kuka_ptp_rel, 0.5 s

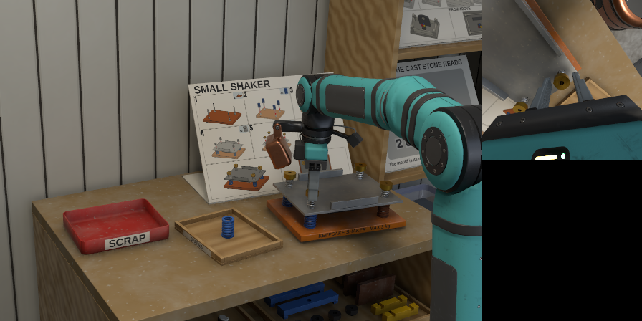R joints 28 4 99 0 77 -69, 624 -289 108, -1 0 -100, -66 75 1, 41. Camera -315 905 762, 65 -67 -36, -71 -71 3

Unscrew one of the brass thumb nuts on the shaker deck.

PTP_REL {A1 -0.08, A2 -0.03, A3 0.06, A4 -0.28, A5 -0.12, A6 58.44}
